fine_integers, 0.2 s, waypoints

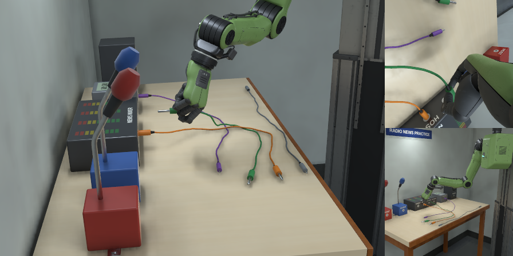R 505 -357 921, 3 -74 -68, 66 52 -54, 3, tips 18 33 106, 18 59 108, 6 45 62, -10 43 56. Base. Camera 1495 283 1361, -79 -48 -38, -50 86 -3
50474,-35717,92097,9085,24627,-10641,345,1754,3331,10622,1823,5862,10784,639,4490,6242,-1002,4281,5573,0,0,0

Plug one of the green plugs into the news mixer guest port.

50474,-35701,92096,9091,24643,-10617,8,1699,3654,10398,1936,5156,10378,638,4491,6283,-1000,4284,5565,1,0,-1
